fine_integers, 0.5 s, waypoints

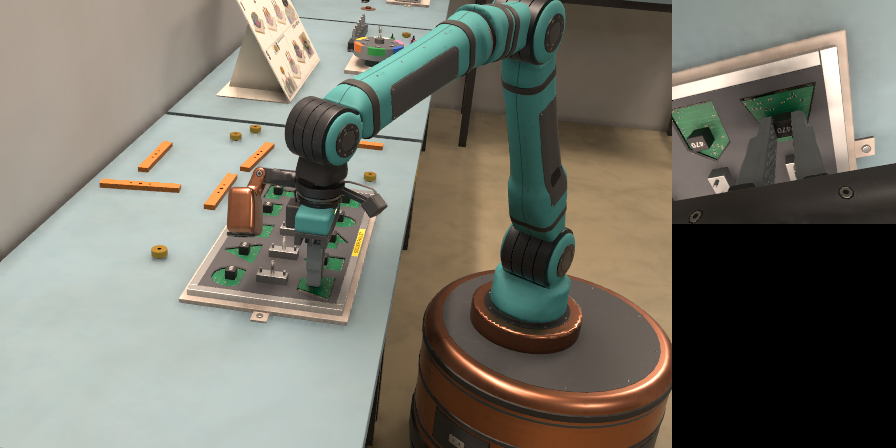R 529 633 41, 0 0 -100, 10 100 0, 15. Camera 462 1683 647, 4 -90 -44, -100 -7 6
52937,63304,4115,1539,31342,7,1498

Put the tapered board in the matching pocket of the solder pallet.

52939,63301,3315,1539,31337,8,3398
